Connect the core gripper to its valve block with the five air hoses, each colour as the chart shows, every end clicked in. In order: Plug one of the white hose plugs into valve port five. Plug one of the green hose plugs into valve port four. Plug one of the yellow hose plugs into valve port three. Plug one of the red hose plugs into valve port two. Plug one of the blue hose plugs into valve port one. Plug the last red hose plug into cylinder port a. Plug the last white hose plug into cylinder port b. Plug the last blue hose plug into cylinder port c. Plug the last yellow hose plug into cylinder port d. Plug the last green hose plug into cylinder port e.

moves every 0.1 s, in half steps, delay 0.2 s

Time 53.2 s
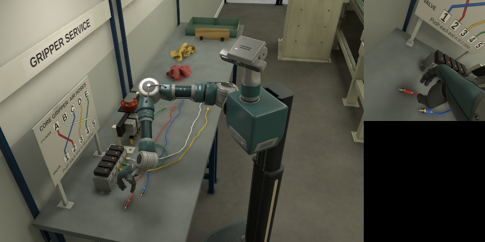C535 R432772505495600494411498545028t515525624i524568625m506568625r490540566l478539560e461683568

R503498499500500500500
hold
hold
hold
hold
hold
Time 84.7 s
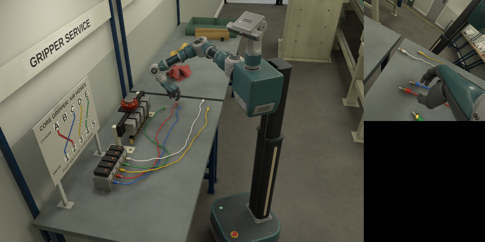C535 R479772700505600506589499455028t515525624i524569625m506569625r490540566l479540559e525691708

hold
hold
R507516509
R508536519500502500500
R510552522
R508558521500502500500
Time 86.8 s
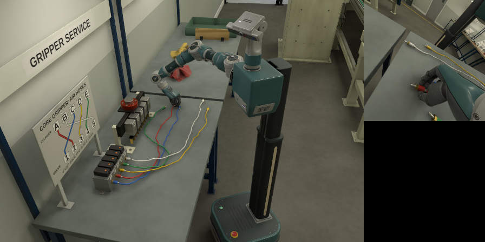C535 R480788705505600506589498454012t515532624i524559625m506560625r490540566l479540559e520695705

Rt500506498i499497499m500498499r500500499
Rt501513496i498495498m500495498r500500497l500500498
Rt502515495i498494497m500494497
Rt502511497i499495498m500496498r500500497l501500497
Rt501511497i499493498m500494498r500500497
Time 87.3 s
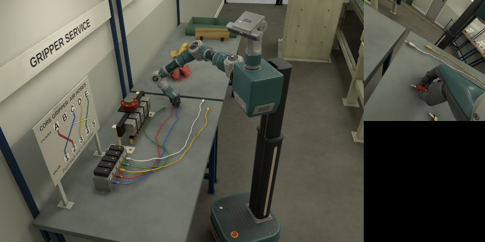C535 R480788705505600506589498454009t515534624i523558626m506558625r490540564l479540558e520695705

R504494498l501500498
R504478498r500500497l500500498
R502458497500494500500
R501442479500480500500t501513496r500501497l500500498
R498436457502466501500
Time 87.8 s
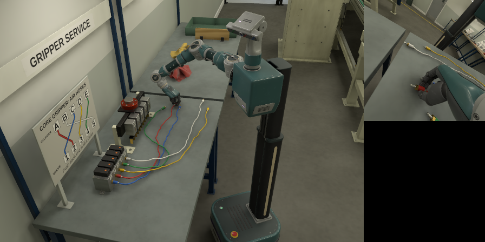C535 R480786704505600506589498454009t515534624i524557626m507558625r490540561l479540555e521694706

R492450423502456501500t501514496i499492497m499493497r500501498l500501498
R485470396500452500500t501516495r500501498e465490481
R484482383500452500500t502517494i498491496m499492496e448490469
R485482381500454500500i498491497r499501499l500501499e443490463
R486484382498454499500r499501499
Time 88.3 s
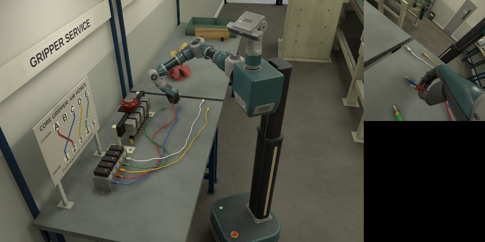C535 R477773686502600508599499489008t515534624i524557625m506558625r490541557l478541552e521691706

R485482384498452499500t502517494r500502499
R486484382500452500500
R486484382499454502500
R486484382499454502500e437488423
R487482385500454500500
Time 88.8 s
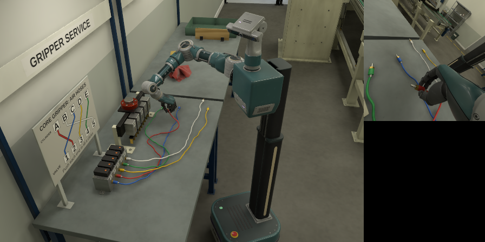C535 R472769655498600508594499533008t515534624i524557626m506558625r490543556l478542551e504689693

R485482384498454499500t502515495m500492497
R485484384497454501500t502514496i498492497m500493497
R485484384499452502500t501512497i499493498m500494498
R487484385499452502500e461480393
R489484393499456502500e470470394
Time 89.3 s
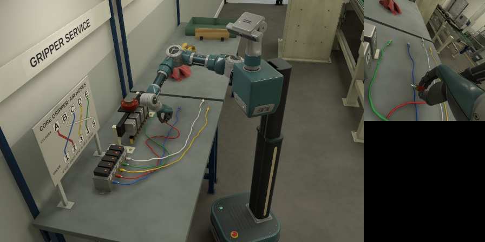C535 R467765626495600505574500567008t515534624i524557626m506558625r490543556l478542551e488687670

R489484405499462502500t502514496i498492497m499493497e481476407
R493490430500472500500e489492433
R496492456500482500500
R499496478499492502500
hold
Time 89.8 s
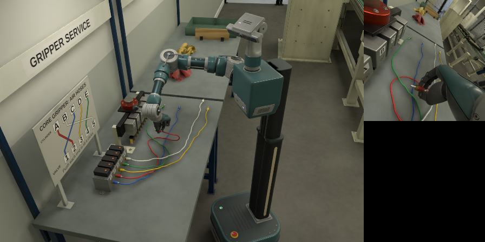C535 R463761599494600504543500590008t515533625i524556626m506557626r490543556l478542551e480682644

hold
R503498499500500500500
hold
hold
R503500499
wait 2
R489500503
R474502508499500497500
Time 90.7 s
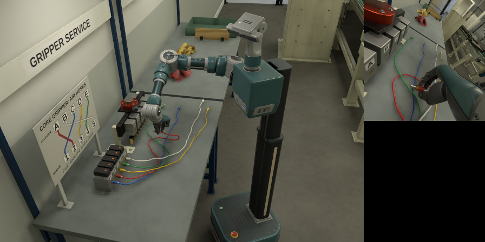C535 R463761597493600503541500591008t515533625i524556626m506557626r490543556l478542551e480681642

R457506514500502496500
R444508516500504496500
R440506515500502496500
R445504514499502497500
R459500510t502516495i498492497m500492497
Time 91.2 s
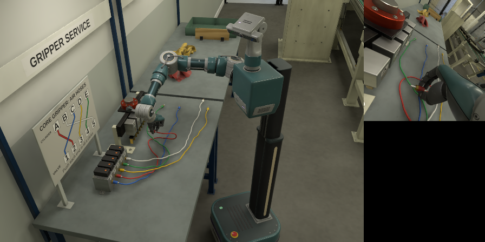C535 R456762600495600503542499591008t515533625i524556626m506557626r490543556l478542551e480683641

R474498505t502514495m500493497
R489498503
hold
Ri499493498
hold
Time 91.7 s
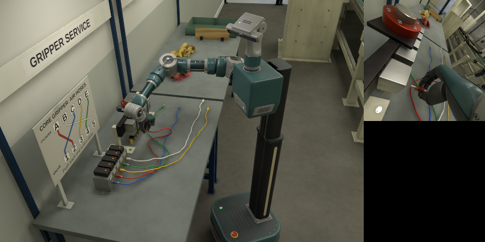C535 R444763603498600503543499590008t514533625i524556626m506557626r490543556l478542551e479685639

R501498498
R491498499
R482498503
R481500505500502500500
R485500502
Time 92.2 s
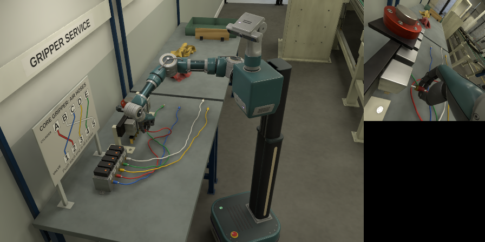C535 R442763603497600503543499590008t515533624i524556626m506557625r490543556l478542551e479685638

R488498500
R488498500
R487498502
R488498500501500503500
Rt502516495i498492497m500493497
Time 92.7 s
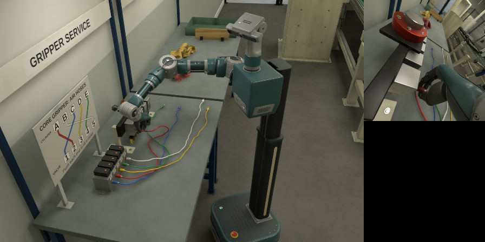C535 R437763604498600503544499590008t515533624i524556626m506557625r490543556l478542551e479686636

Rt503518494i498491496m500492496
Rt503519494i498490496m500491496
hold
hold
R497496498501502503500t504527489i497486494m499487493
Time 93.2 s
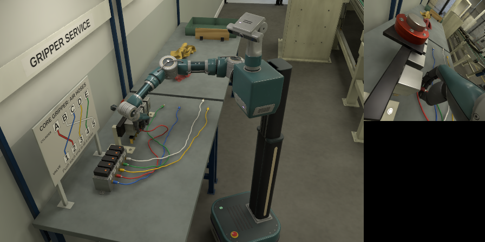C535 R436763604497600503544499590008t514534624i524557626m506557626r490543556l478542551e479687635

R489496496500504504500t504529488i497485494m499486493
R484496495500504507500
R479496497500502507500
R475496499500502507500i495483493m499484492
R473496498502502508500t504528488i495483493
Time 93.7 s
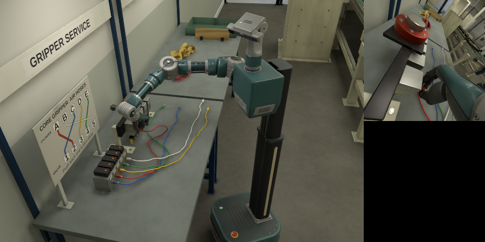C535 R435763604496600503546499589007t514536624i525557626m507558626r490543556l478542551e479687634

R474498496500500507500
hold
hold
hold
R488498497498496499500
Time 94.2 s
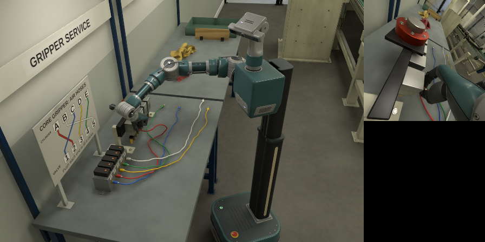C535 R434762604494600504547499588006t513539623i524559627m507561627r490543556l478542551e479688632

R495500497498494496500
R505500496
R515500495500498500500
R513500494
hold
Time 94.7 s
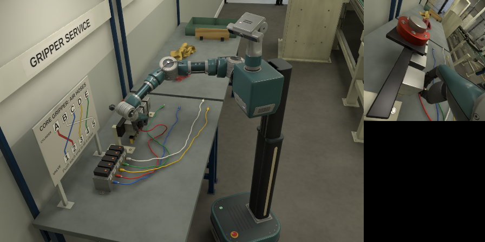C535 R434762604496600503545499589006t514539624i524559627m508560626r490543556l478542551e479687633

R510498494
hold
hold
R505500496t502517492i498488495m497488494r499499502l500499501
R500500496t500500498i499500498m498499497r500499503l501497503
R500498496t500489500i500508499m499508499r500498508l501498507
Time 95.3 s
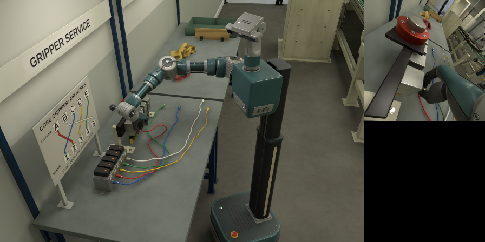C535 R434762604496600504545498589006t516538624i524559627m509559626r490543556l478542551e479687634

R502498497t500487501i499510499m500509499r500499505
Rt499488501i499509499m499509500l500500504
Rt499495500i500504500m499503500r500500502l500500502
Rt500499500i500500501
Rr500500502
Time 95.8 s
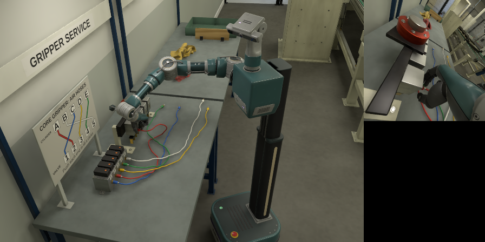C535 R434762603496600504545499589027t515526624i524568625m507568625r490541563l479539558e479687633

R505494499i500499500
R514480497r500499501
R525464497500504500500r500499501
R551452496500516500500e502460520
R576450501500530500500e506452536
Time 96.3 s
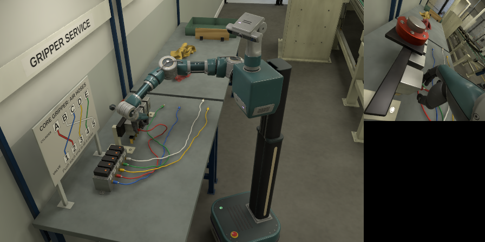C535 R435762603496600504545499589029t515525624i524568625m506569625r490541565l478539559e479686634

R584470534500538500500e510468569
R582498573500540500500e515484595
R577514593501540498500e523498607
R573518597501540498500
R571520596501538498500
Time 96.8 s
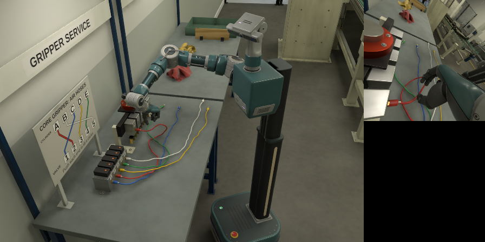C535 R453752610496600505566499575029t515525624i524568625m506569625r490540566l478539559e482676650

R571520596501538498500
R571520596501538498500
R571518596501538498500
R571518596500538500500
R571520596500538500500
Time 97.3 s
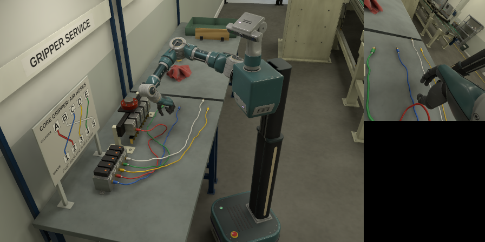C535 R472758637498600506588499547029t515525624i524568625m506569625r490540566l478539559e494679680

R568520597501536498500
R569518595501536498500
R569518595503538499500
R569520595503538499500
R569520595501536498500
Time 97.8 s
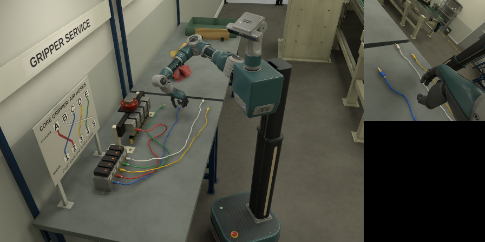C535 R491763663501600506599499513029t515525624i524568625m506569625r490540566l478539559e519686705

R570518598502536501500e619520538
R570518598502538501500e613508525
R569518595503536499500e600500516
R563518586503534499500e585490509
R556514578503530499500e565482504
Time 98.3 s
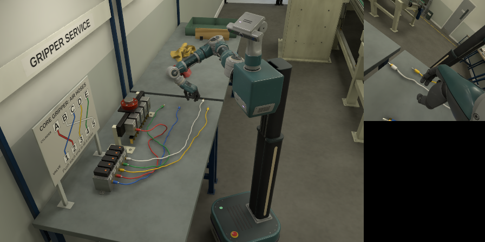C535 R510768690503600506598499478029t515525624i524568625m506569625r490540566l478539559e552692717

R542510558500522500500
R527506537500514500500
R513504517502508501500
hold
R499500497501500498500
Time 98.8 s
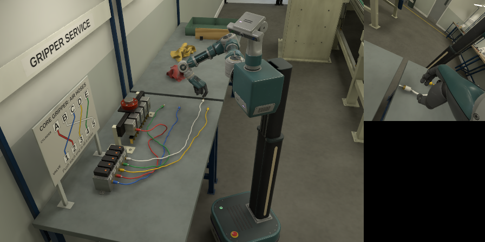C535 R523772708504600506589499455029t515525624i524568625m506569625r490540566l478539559e569690718

hold
hold
hold
R502498497
hold
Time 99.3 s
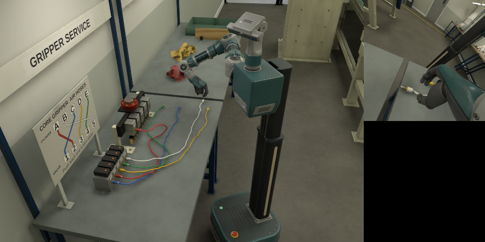C535 R523772709505600506589498454029t515525624i524568625m506569625r490540566l478539559e569690718

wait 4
R499500497
R498500496
hold
hold
hold
R506518506
R511538513
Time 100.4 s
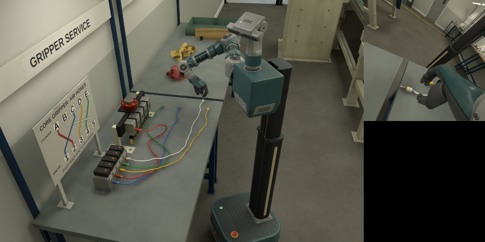C535 R523772709505600506589498454029t515525624i524568625m506569625r490540566l478539559e569690718

R511554516e484506500
R510560515499502502500e478510498
R507546509
R502528501502500501500
R502518497
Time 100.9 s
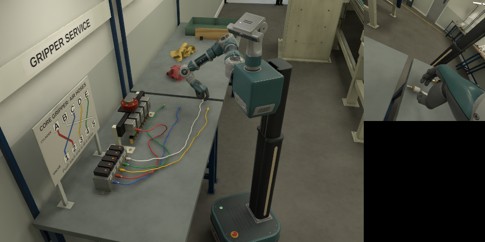C535 R525783712505600506588498453029t515525624i524568625m506569625r490540566l478539559e566691718

R500512496
R501506498
Rt500504499i500498499m500499500
Rt501511498i499495499m500496499r500500498l500500498
Rt501518495i499492498m499492498r500500497l501500497
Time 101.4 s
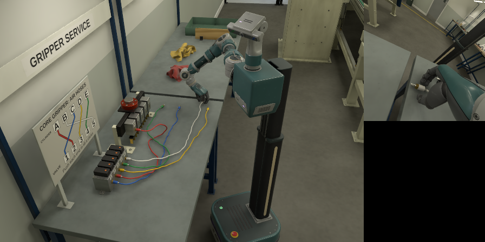C535 R525788712505600506588499453028t515525624i524568625m507568624r490540566l478539559e563691718

Rt501518495i499492498m499492498r500500497
R499500497i499494499m500494499r500500497l501501497
Rt500506499r500500497
Rr500500497l500501498
Rt501508498i500494499m500495499r500500497l500500498
